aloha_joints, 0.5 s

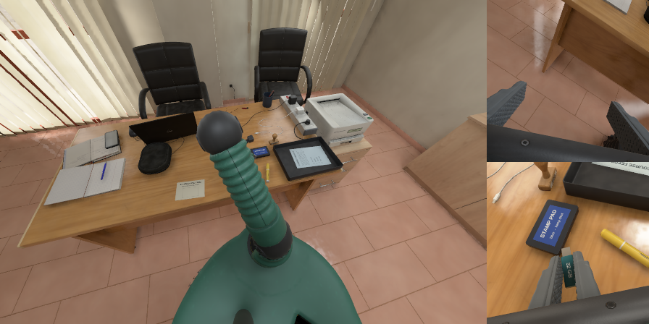R joints 12 32 -27 122 119 -23 125, 329 -566 85, -10 -61 -78, -98 20 -2, 17. L joints 73 28 -3 106 49 75 58, 333 501 192, 63 -42 -66, -42 -89 17, 110. Torso joints 543. Base. Head -58 53. Camera 72 -62 772, 32 -52 -79, -85 -53 0
[1.275, 0.482, -0.050, 1.843, 0.850, 1.310, 1.009, 1.00, 0.207, 0.566, -0.478, 2.131, 2.075, -0.406, 2.173, 0.15, 0.543, 0.000, 0.000, 0.000, -1.013, 0.919]

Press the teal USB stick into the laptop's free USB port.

[1.275, 0.482, -0.050, 1.843, 0.851, 1.309, 1.009, 1.00, 0.616, 0.610, -0.415, 1.954, 1.772, 0.115, 1.774, 0.00, 0.543, 0.000, 0.000, 0.000, -1.013, 0.919]
